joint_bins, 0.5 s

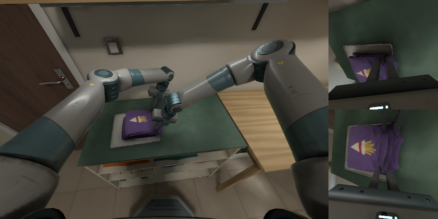R joints 96 15 -125 110 -108 34 95, 530 53 60, 9 39 -92, 16 -91 -38, 21. L joints 82 2 -105 52 91 -97 -117, 669 78 61, -22 34 -91, 16 -91 -38, 23. Torso joints 745. Base. Head 0 48. Camera 134 0 668, 67 0 -74, 0 -100 0

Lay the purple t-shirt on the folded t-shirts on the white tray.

146 135 130 140 146 140 119 63 138 129 139 137 133 123 134 64 128 128 128 128 128 128
